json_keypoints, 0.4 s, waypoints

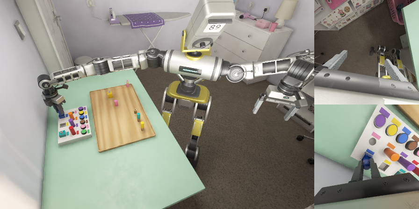R 393 -682 74, 0 0 -100, 9 100 0, 20. L 282 372 297, 0 0 -100, 0 -100 0, 110. Base. Camera 901 56 781, -71 -21 -67, -30 95 3
{"right": {"points": [393.0, -682.8, 194.2, 391.1, -702.0, 74.2, 394.6, -662.6, 74.3]}, "left": {"points": [281.8, 372.3, 416.9, 281.8, 307.3, 297.0, 281.8, 437.3, 296.9]}, "base": [0.0, 0.0, 0.000]}

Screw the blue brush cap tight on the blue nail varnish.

{"right": {"points": [393.0, -682.3, 193.7, 390.8, -709.9, 73.8, 395.6, -655.6, 73.6]}, "left": {"points": [282.1, 371.9, 417.0, 282.1, 306.9, 297.0, 282.1, 436.9, 297.0]}, "base": [0.0, -0.1, 0.000]}
